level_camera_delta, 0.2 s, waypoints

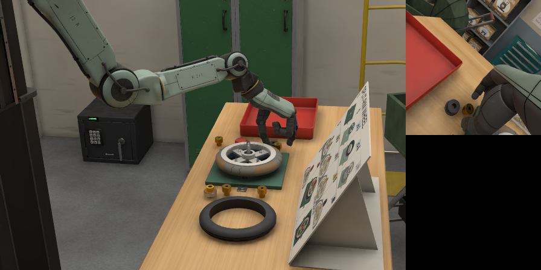R 177 766 1667, 0 100 0, 100 0 -7, 28, tips 19 24 149, 19 89 150, 8 52 89, -13 49 79. Camera 804, -2 41 91, 100 5 0

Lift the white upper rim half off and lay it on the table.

R495458494500502500499t500500500i500499500m500500500r500500500
